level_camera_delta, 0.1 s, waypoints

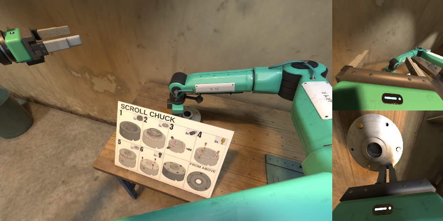R 50 604 466, 0 100 0, -2 0 -100, 8. L -247 181 405, 80 7 60, 60 -14 -79, 110. Base. Camera 689, 0 77 64, 100 0 0

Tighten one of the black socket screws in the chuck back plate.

R500499500500492500510 L500500500500500500500 B500500500
